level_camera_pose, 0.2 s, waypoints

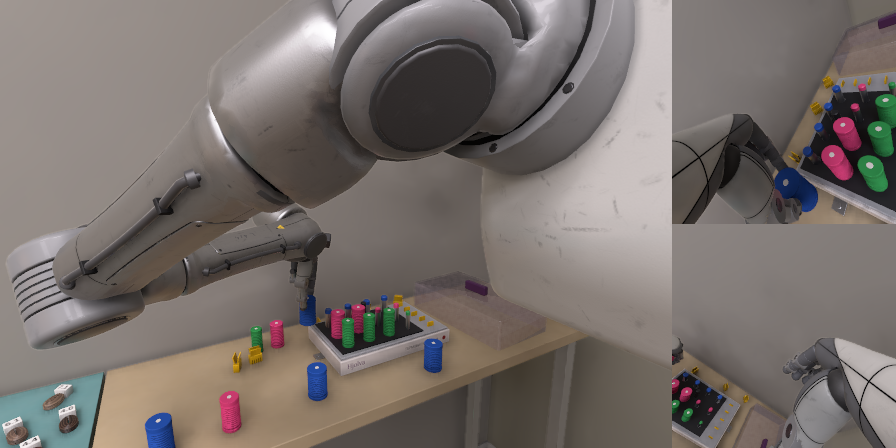R 246 -64 777, 0 100 0, -43 0 90, 104, tips 9 -10 133, 25 112 135, 7 113 135, -11 113 131. L -72 331 767, 0 100 0, -17 0 -98, 19, tips 14 -25 134, 16 -72 135, 7 -47 73, -11 -44 64. Base. Camera 466, -1 21 98, 100 2 0
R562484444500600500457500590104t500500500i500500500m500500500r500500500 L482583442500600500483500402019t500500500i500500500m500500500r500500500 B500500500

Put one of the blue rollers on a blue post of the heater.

L489577450500600500483500402004t500489498i501511497m500500498r500499497
